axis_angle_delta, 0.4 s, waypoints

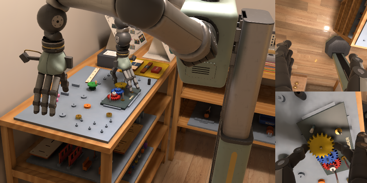R 424 -328 66, -1 1 -100, -90 43 1, 56, tips 0 -38 145, 23 86 142, 0 35 146, -23 78 145. L 447 392 326, 0 0 -100, 0 -100 0, 126, tips 0 76 145, 23 -74 147, 0 -74 147, -23 -74 147. Base. Camera 48 1259 806, 16 -89 -43, -98 -21 6

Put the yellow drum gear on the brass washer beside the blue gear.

right position: 0.0 -0.1 -0.9; gripper: 4.1; thumb: 0.0 1.7 -0.3; index: 0.0 0.3 -0.3; middle: 0.0 -2.5 -0.6; ring: 0.0 0.0 0.0
left position: 0.0 -0.1 0.0
base: 0.0 0.0 -0.1
